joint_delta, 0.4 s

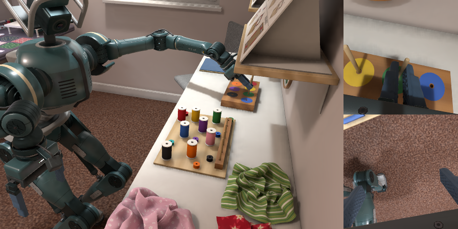R joints -1 92 18 116 -81 105 -153, 336 -423 59, 0 0 -100, 0 -100 0, 110. L joints 96 53 -95 71 -108 45 28, 702 397 71, 77 2 -64, 3 -100 0, 8. Torso joints 219. Base. Camera 793 -769 571, -31 81 -50, 93 37 3

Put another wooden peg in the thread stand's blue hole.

L500500500500500499500509 B500500500
